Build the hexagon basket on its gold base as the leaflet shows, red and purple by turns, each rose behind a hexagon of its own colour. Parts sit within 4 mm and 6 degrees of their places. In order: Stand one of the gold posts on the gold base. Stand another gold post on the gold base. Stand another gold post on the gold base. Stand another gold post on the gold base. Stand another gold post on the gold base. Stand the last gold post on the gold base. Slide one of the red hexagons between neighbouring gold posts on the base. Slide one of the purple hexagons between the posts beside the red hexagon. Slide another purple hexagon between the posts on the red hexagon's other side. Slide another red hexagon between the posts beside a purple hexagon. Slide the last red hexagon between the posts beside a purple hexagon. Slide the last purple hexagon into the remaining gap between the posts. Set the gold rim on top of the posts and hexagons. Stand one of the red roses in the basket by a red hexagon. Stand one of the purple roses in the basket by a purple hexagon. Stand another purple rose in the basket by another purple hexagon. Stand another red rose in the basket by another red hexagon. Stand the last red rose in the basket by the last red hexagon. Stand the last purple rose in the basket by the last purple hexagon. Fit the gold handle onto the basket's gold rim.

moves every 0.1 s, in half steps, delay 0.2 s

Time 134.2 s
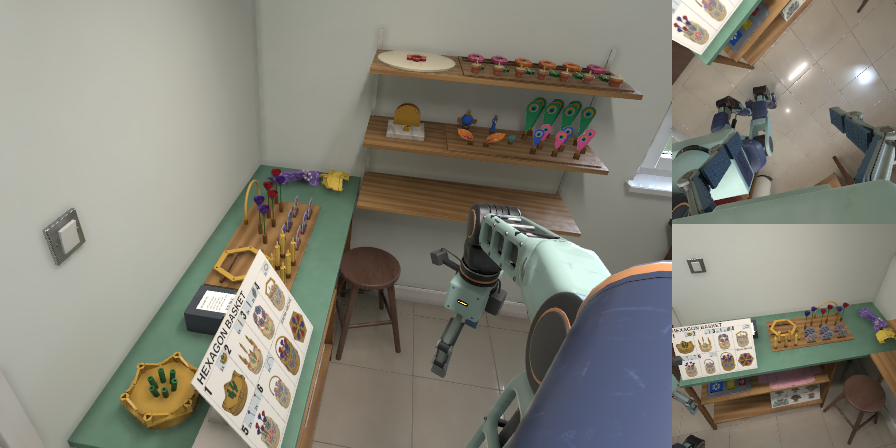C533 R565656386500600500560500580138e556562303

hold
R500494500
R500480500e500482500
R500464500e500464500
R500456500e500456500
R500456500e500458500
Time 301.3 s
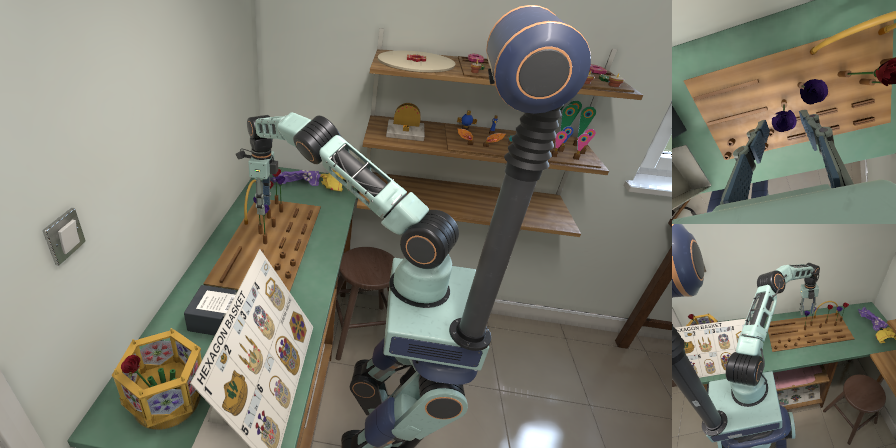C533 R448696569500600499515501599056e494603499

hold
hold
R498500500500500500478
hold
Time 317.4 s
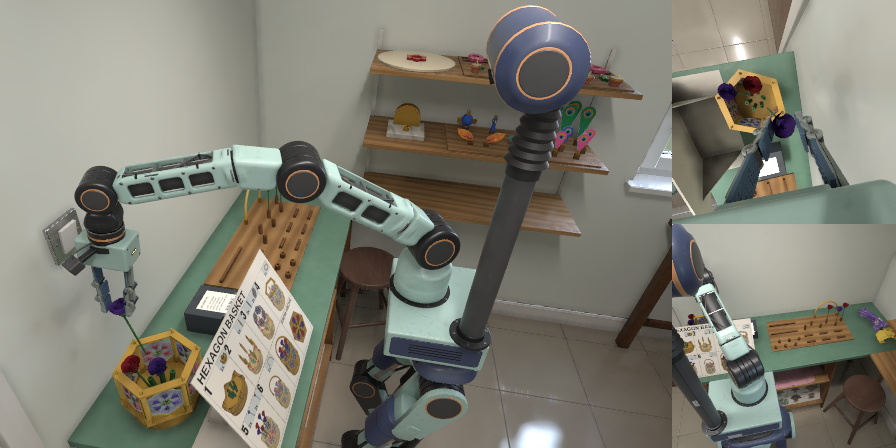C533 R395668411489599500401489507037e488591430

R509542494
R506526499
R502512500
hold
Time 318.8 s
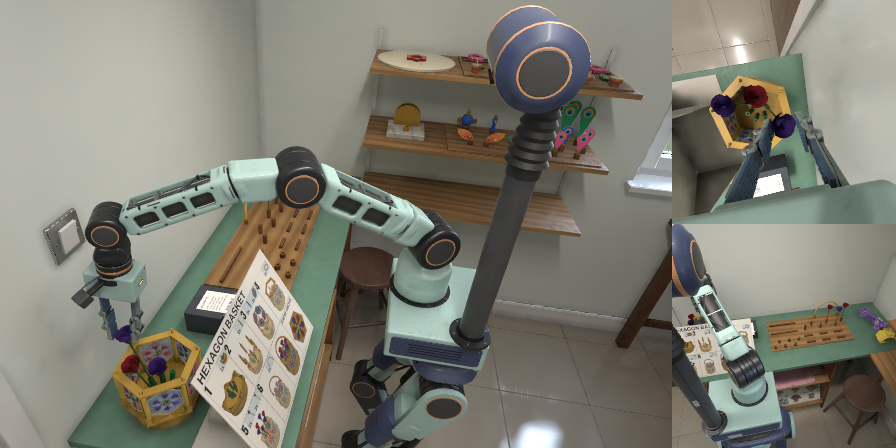C533 R397680409489599500401489507037e488592429

R504512499
R504512499
R502510500
R502510500e502502491
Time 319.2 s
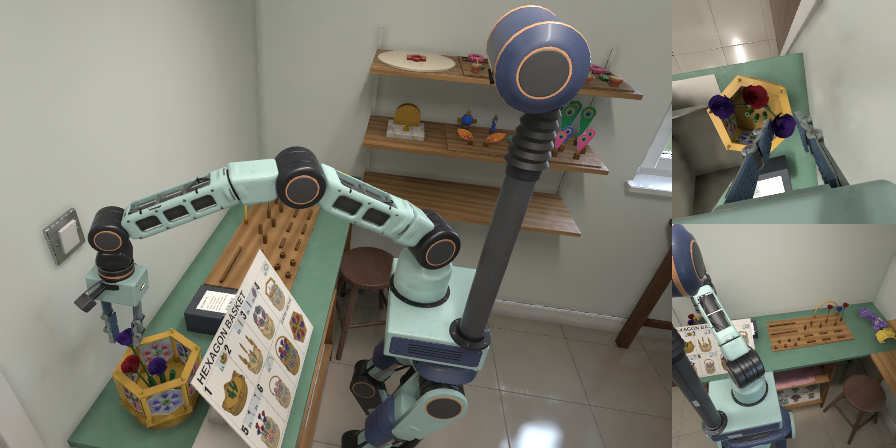C533 R397683409489599500401489507037e488592428

R504512501e502502491
R504512499e501500496
R502510500e500502500
R502510500
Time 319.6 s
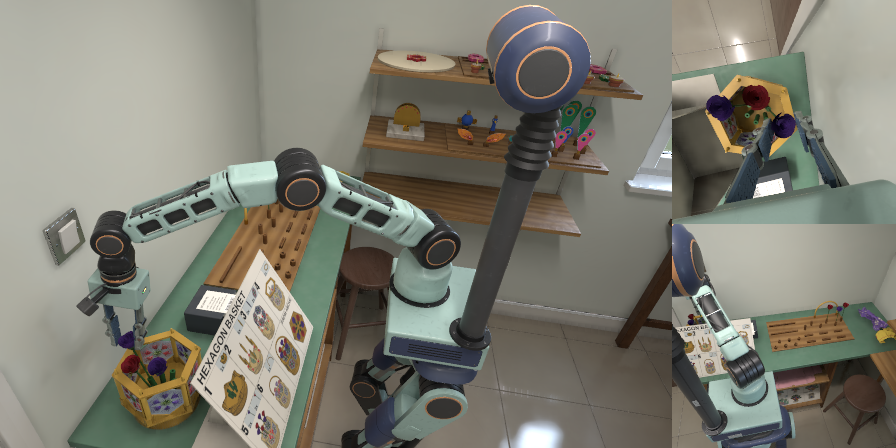C533 R398685409488599500401489507037e488592427

R502512500
R502510502
R502508502
R502504500
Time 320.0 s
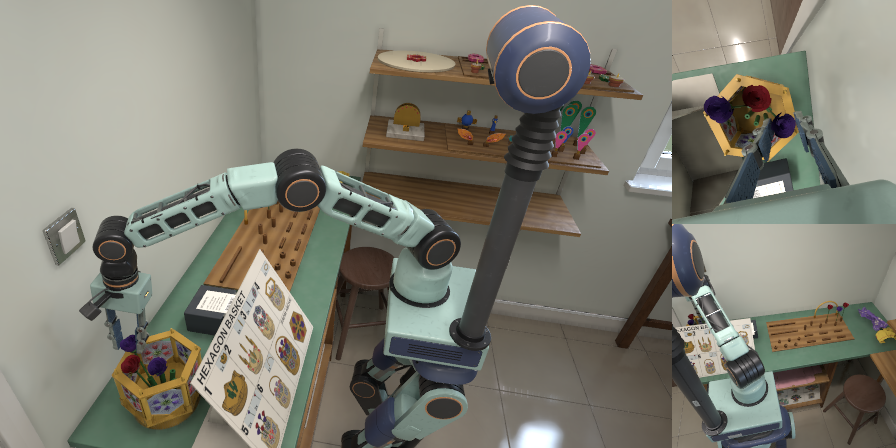C533 R398688409489599500401489507037e488592427

hold
hold
R502502500500500500518
hold
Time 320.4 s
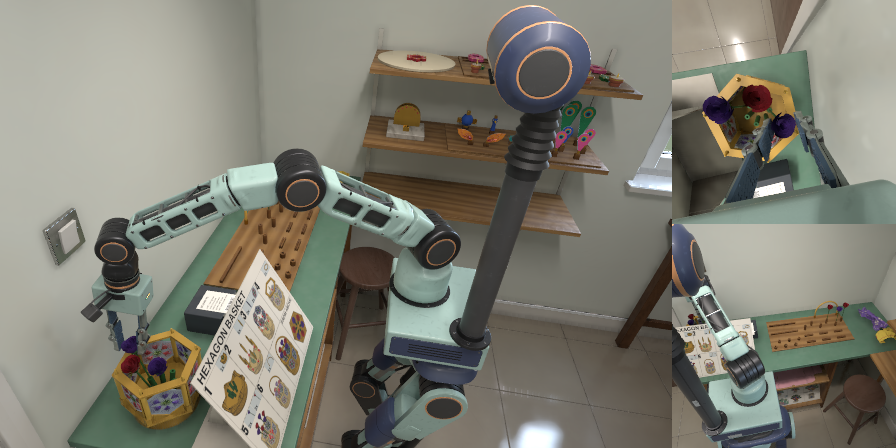C533 R399688409488599500401489507037e488592427

hold
hold
hold
hold
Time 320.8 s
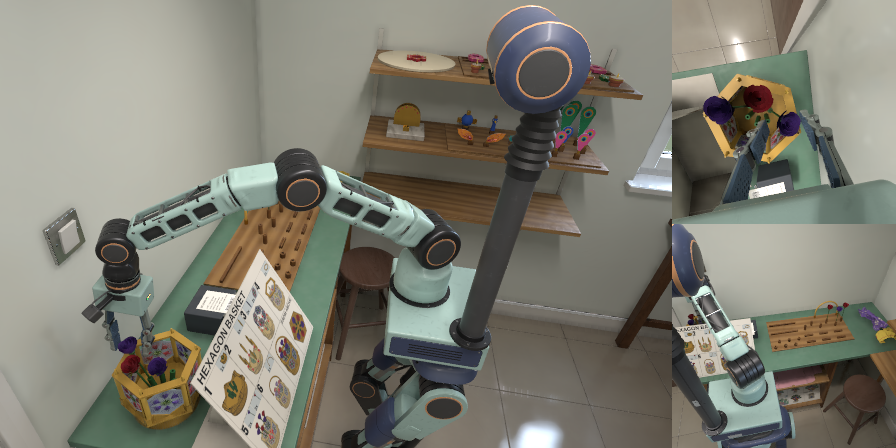C533 R399688409488599500401489507056e488592427

R500482500
R502464500
R504458501
R506466501
R504482499
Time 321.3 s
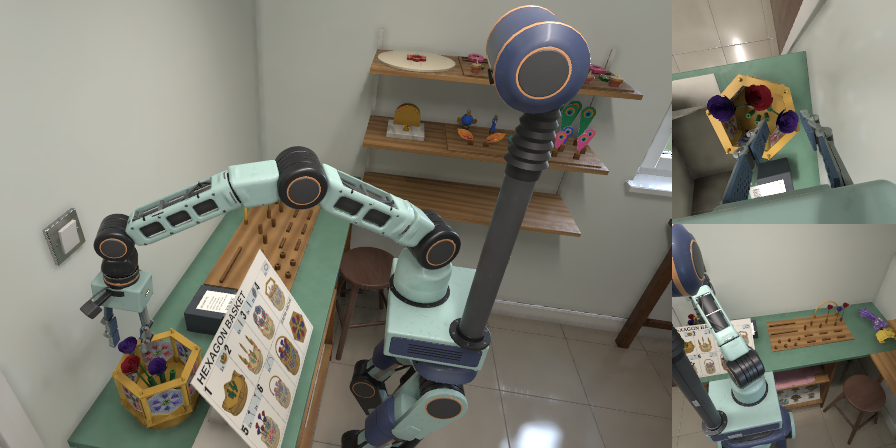C533 R399684409488599500401488507056e490589428

hold
hold
hold
hold
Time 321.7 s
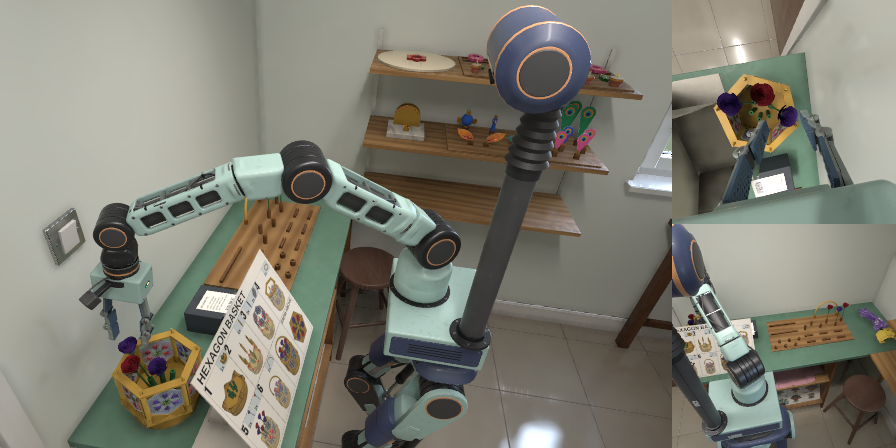C533 R400680409488599500401488507056e490588428

B500498500
B500493500
B500486500
B500481500
B500477500
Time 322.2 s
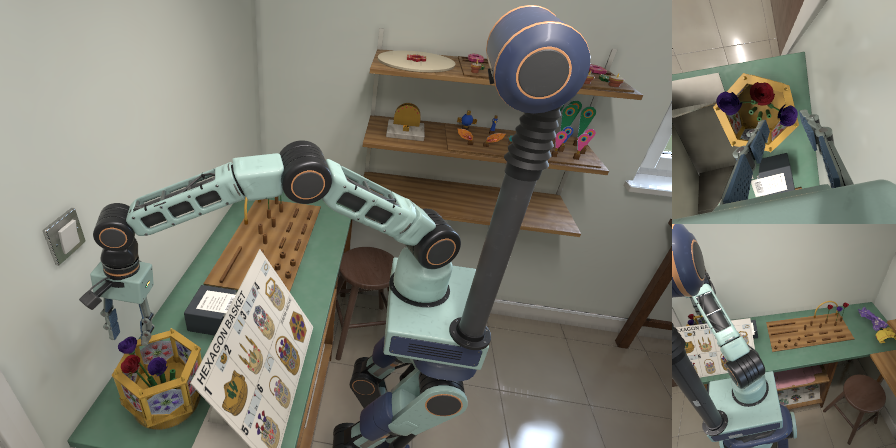C533 R400680410489599500401489507056e491588430

B500473501
B500469501
R500498502 B500467501
B500465500
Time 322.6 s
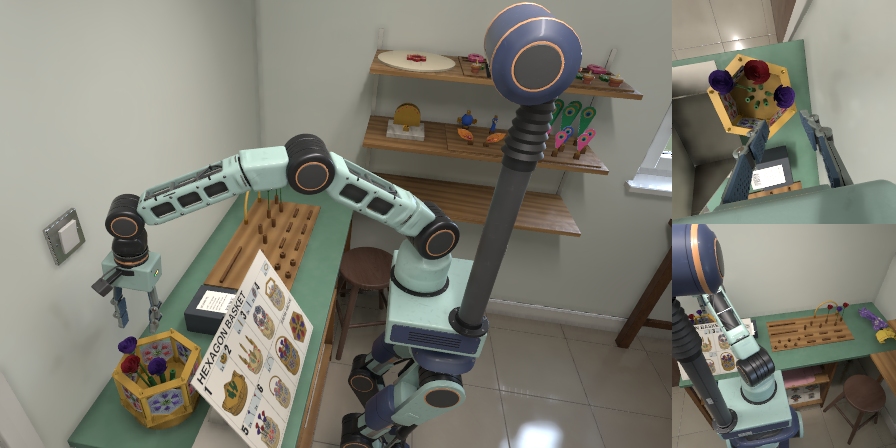C533 R402680421489599500401489506056e493588442

B500464500
B500464500
B500464501
B500466501
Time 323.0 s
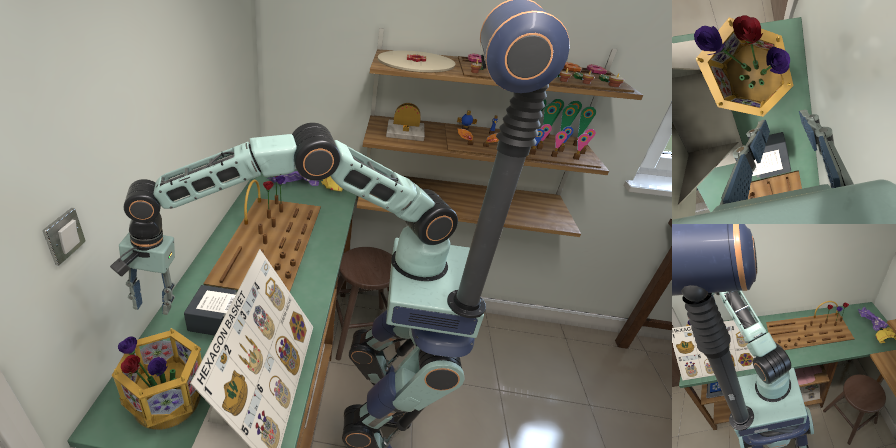C533 R404680436488599500401489506056e495588457

B500469501
B500473500
B500476500
B500480500
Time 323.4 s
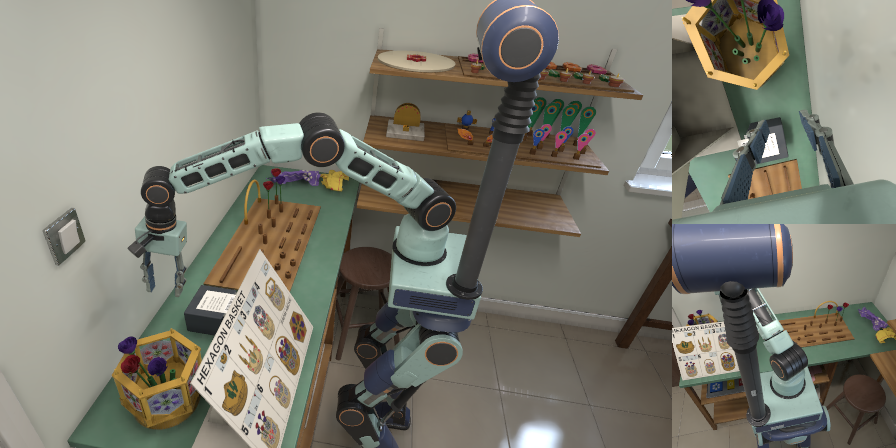C533 R407680450488599500401488506056e497588470

B500486500
B500491500
hold
hold
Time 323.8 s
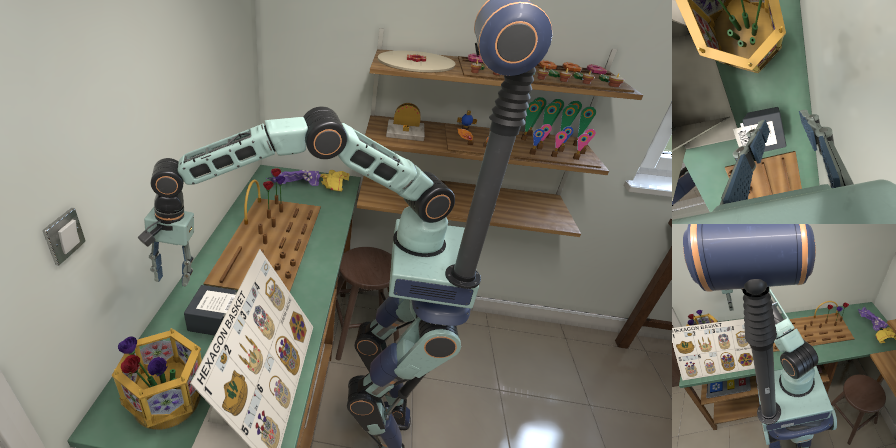C533 R408680458488599500401488506056e499588477

hold
hold
hold
R508490527
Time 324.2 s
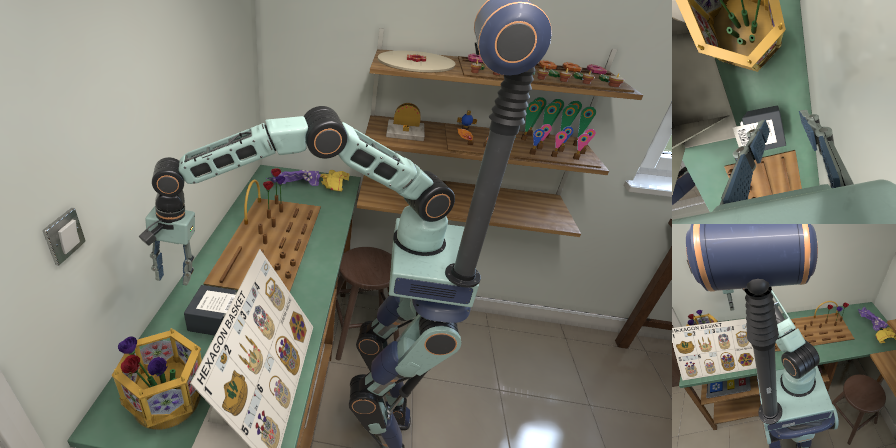C533 R408680458488599500401489506056e499588477

R514482556
R522484589
R528498609500502498500
R530506616499502496500
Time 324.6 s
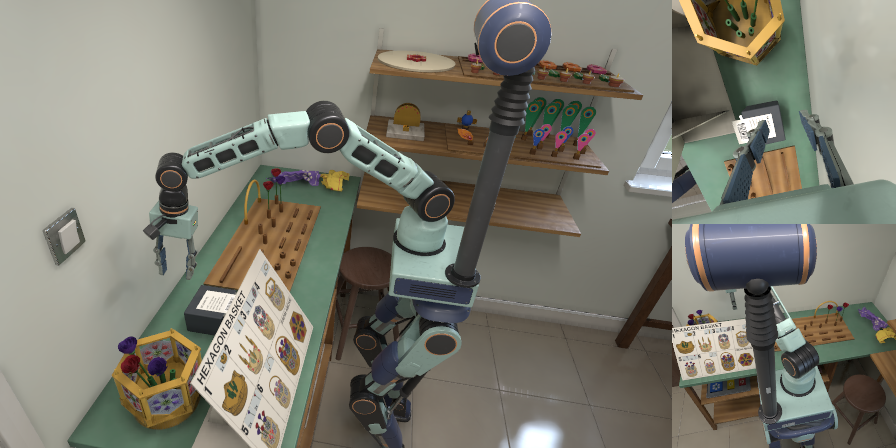C533 R410678466488599500401488506056e502582483

R530506618499502496500
R530504618
R533504622501502496500
R532506620501502496500e507490543
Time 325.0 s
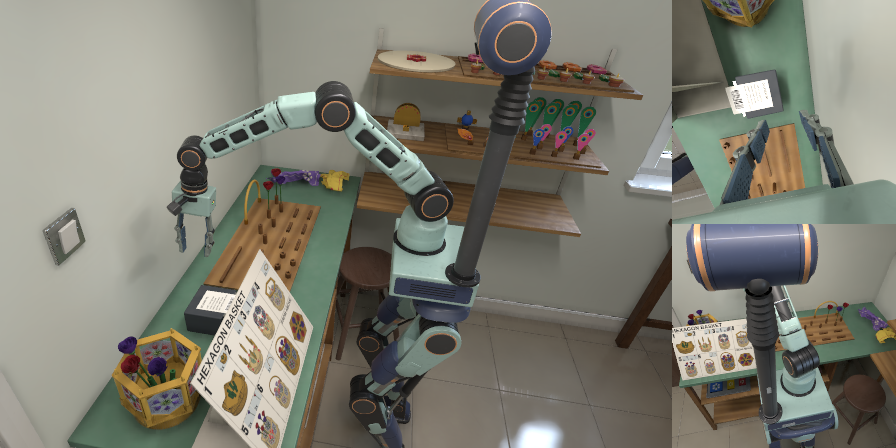C533 R416679492490599499401490508056e505576495

R531506622501504496500
R530504618499504496500
R530506620501504496500
R530506620501502496500
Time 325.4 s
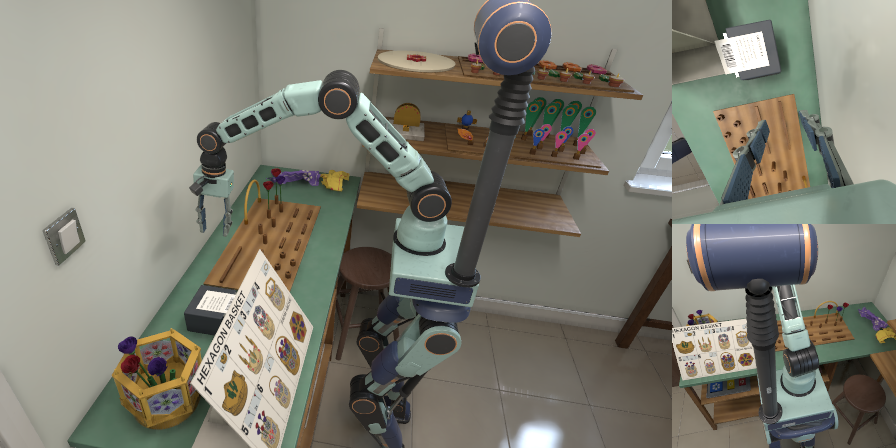C533 R423680518492600499401492509056e507574506

R530506618501502496500
R530506620501504496500
R530506620499504496500
R532506620499502496500e497520552
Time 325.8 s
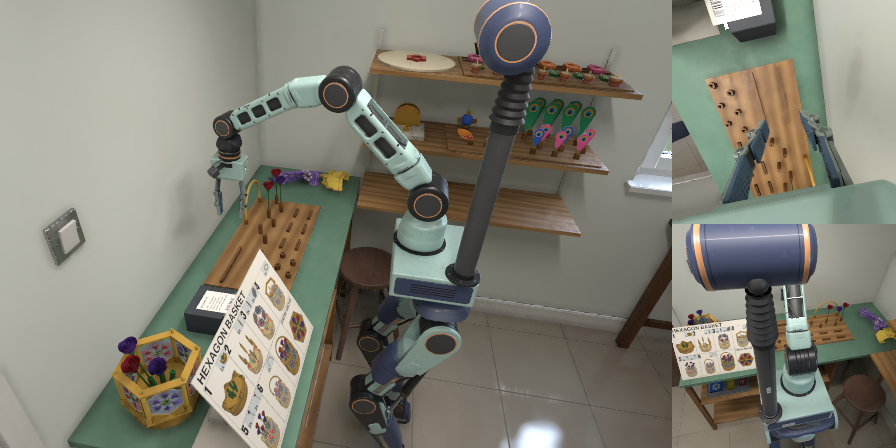C533 R429681544495600499401495511056e508576518

R530504620501502496500
R530504618
R531506622502502498500
R532506620500502498500
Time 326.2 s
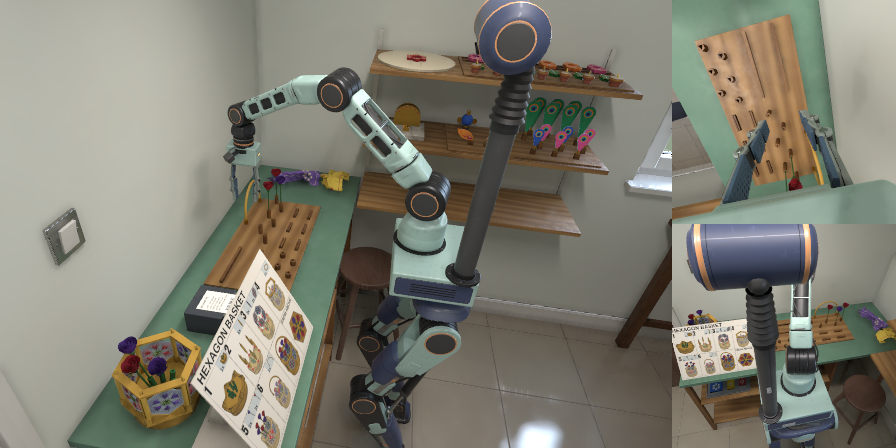C533 R436682570498600499401498513056e507581530

R529506614500502498500
R525506605502502498500
R522506591
R519508576
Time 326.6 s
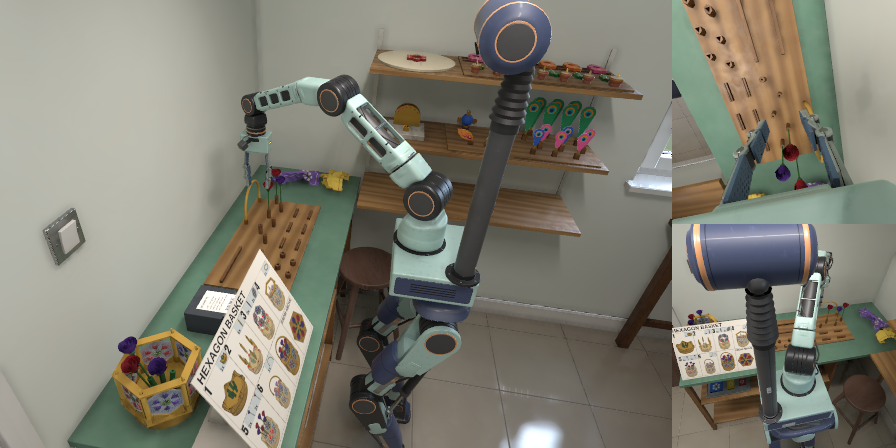C533 R442683596500600498401500515056e507591544

R515512558
R508518535
R503520514
R501514504
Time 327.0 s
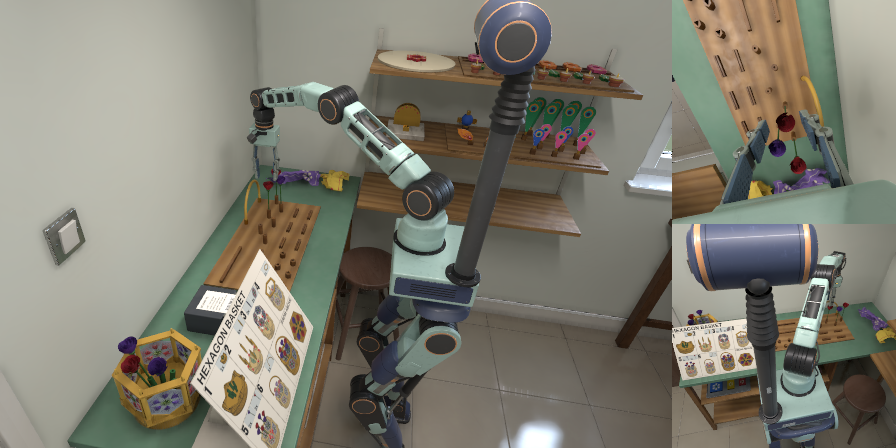C533 R446685611500600498401500515056e508599552

hold
hold
hold
R500528500
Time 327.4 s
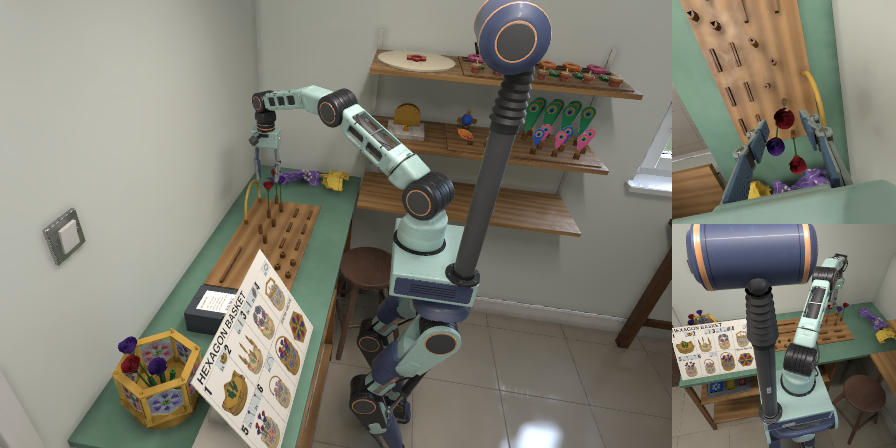C533 R446688612500600499401500515056e508600553

R500552500500500500496
R500548498
R498524500
R500508500
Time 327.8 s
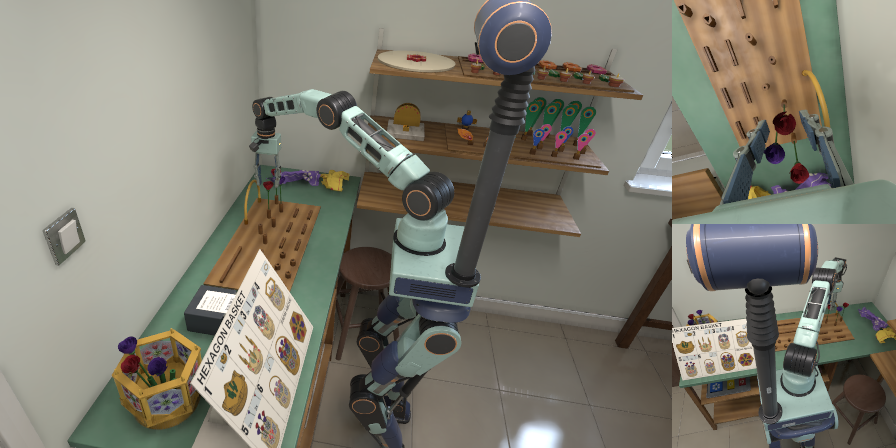C533 R446696612500600499401500515052e507603554

hold
R500500500
R500500500500500500480
hold
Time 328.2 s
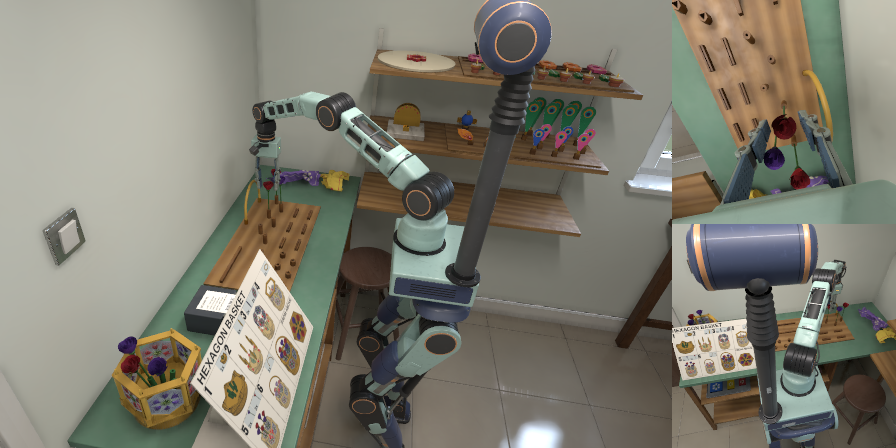C533 R446697612500600499401500515052e506603554

R500500500
hold
hold
hold
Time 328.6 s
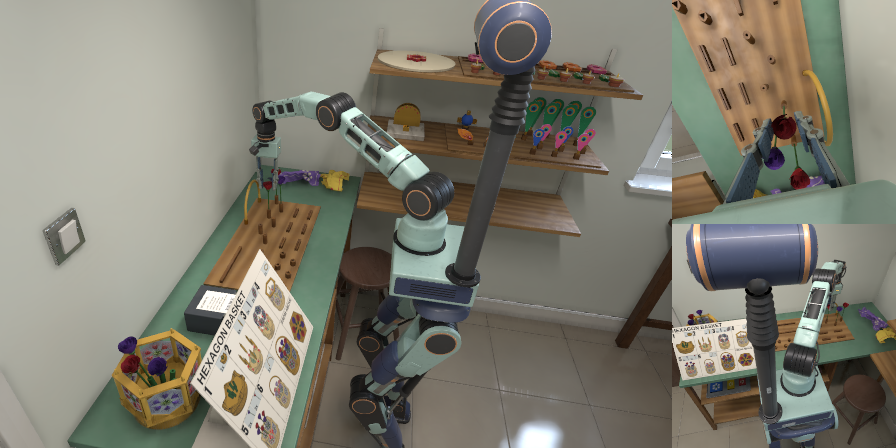C533 R446697612500600499401500515038e506603554

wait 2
R500480500
R500460500
R500438500
R500428492e504472481
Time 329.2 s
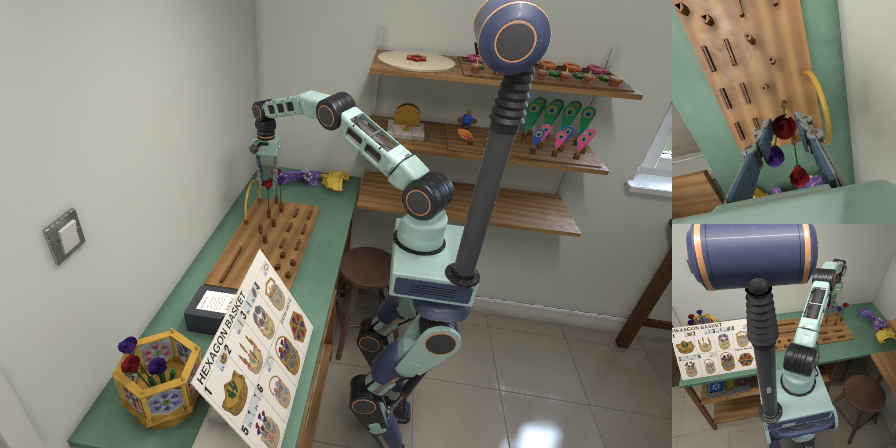C533 R446692612500600499401500515038e507601553

R496436452500500500500e505444456
R492454406
R491466377500500500500
R492476371500498502500
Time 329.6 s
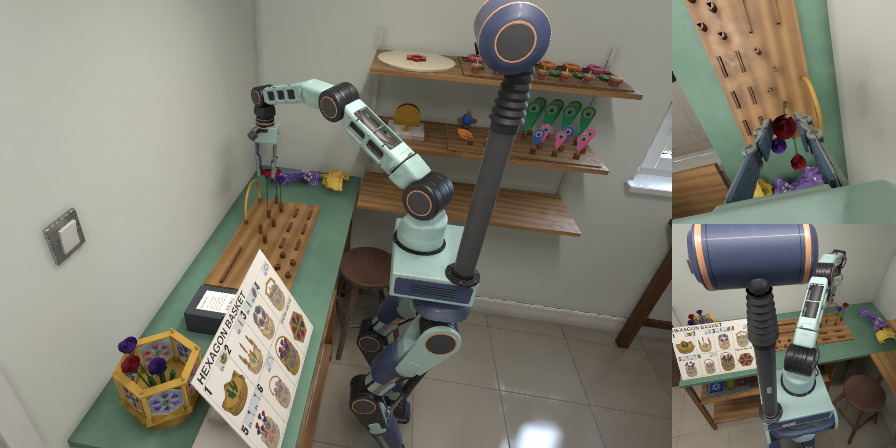C533 R445679602499600499401499515038e509589545

R492484371
R490484369498498502500
R490482369
R492482371498498502500
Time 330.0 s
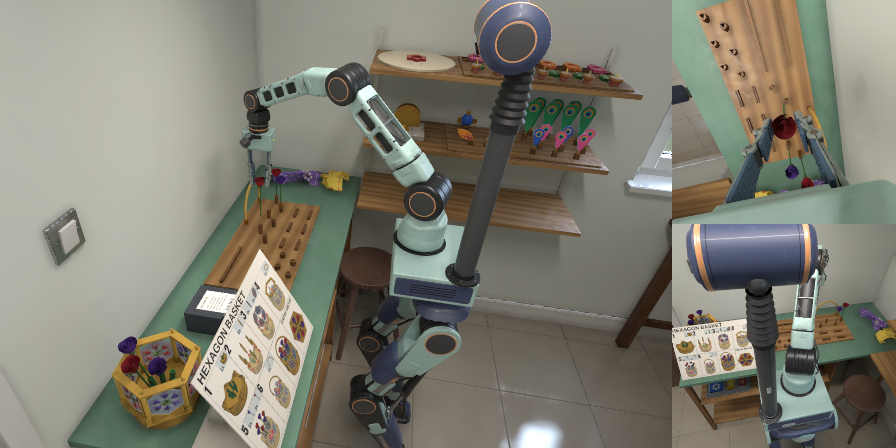C533 R444675573497600500401497514038e514574528

R490484369498498502500
R490484369498498502500
R490482371499498504500e524472440
R492482371499498504500
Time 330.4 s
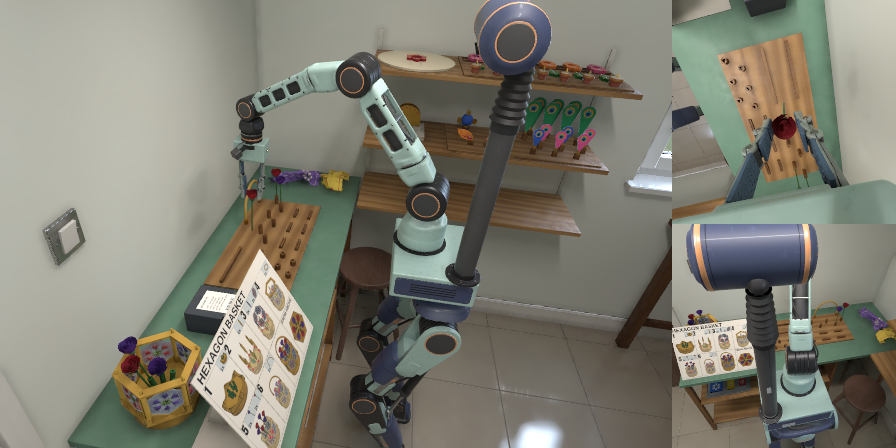C533 R442671545495600500401495512038e519565515

R492482369499498504500
R489484367499498504500
R488484370499498504500
R490484371501498504500
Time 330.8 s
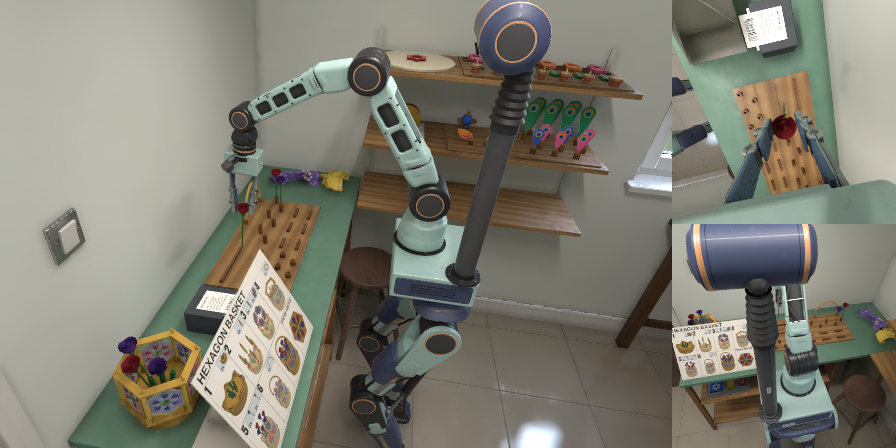C533 R440668516491600500401491511038e524561503

R492482369499498504500
R490482369499498504500
R490482371499498504500
R490484371499498504500
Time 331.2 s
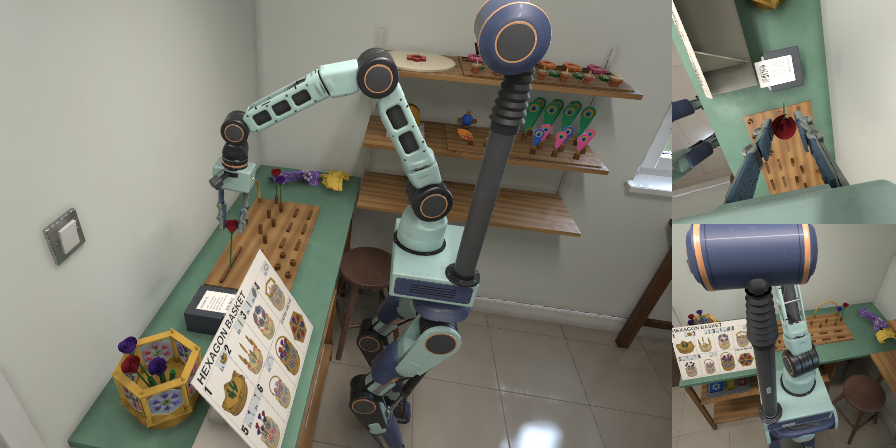C533 R438664488488599501401488510038e527560494

R490484371499498506500
R490484371
R490484369499498504500
R490486371499496504500e488522443
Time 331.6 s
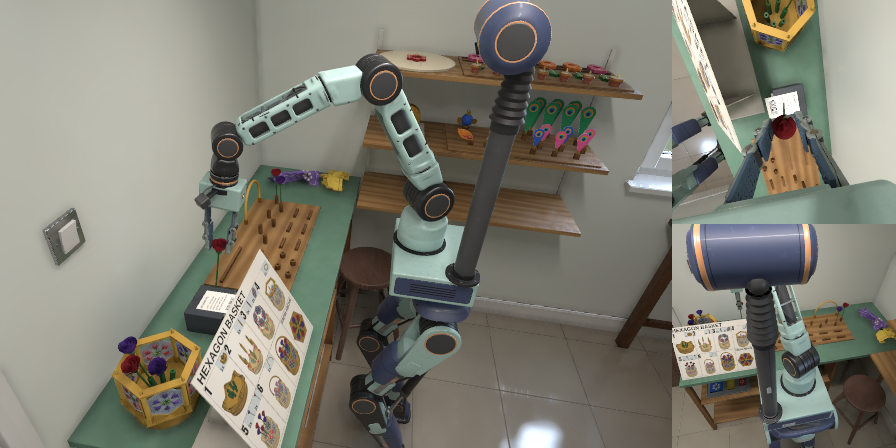C533 R437660460485599501402485509038e525562485

R490488371499498504500
R488494370501498504500
R484510370501498504500
R482528379499498504500
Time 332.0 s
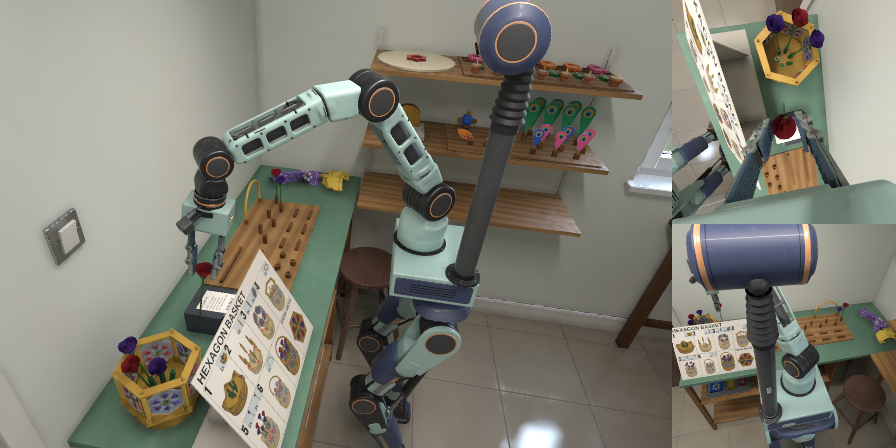C533 R434657431483598501402483507038e521568472

R479550404
R478568429
R479570460498500502500
R484562483
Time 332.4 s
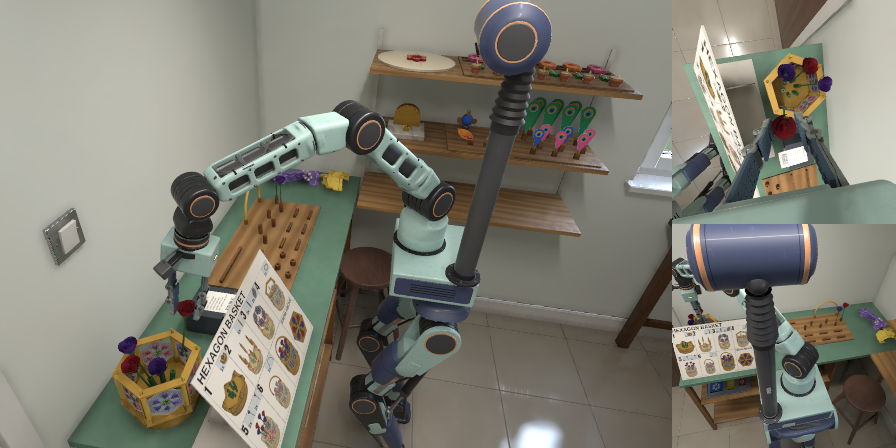C533 R430667410481598501402481507038e513582459

R489544496
R492530502
R496514501
hold
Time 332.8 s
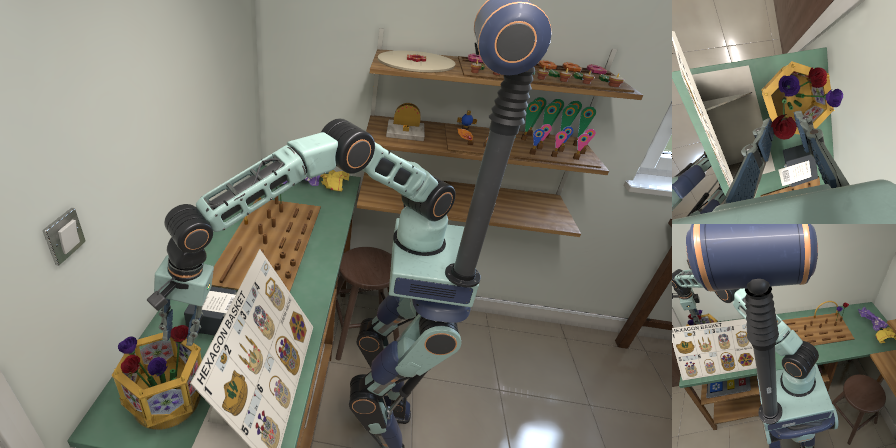C533 R428678407481598501402481507038e510587456

hold
R500500500
hold
R498502500
R498504500
R498508500
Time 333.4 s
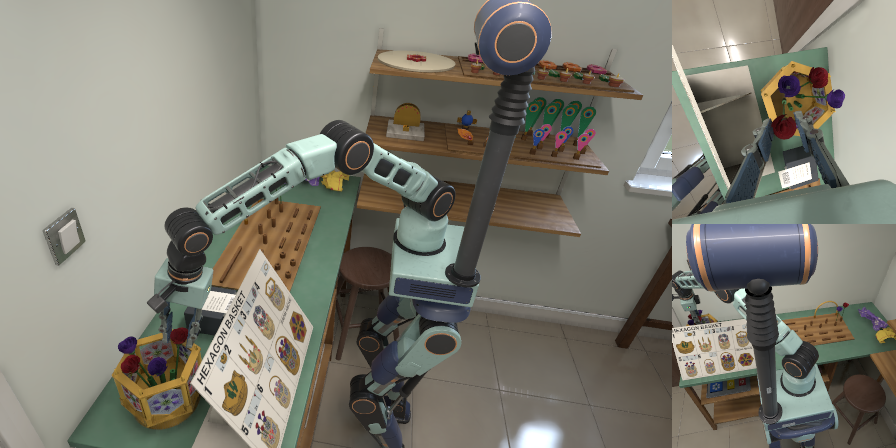C533 R428678407480598501402480507038e510588456

R498510500500500502500
R498510500
R498510500
R498512502
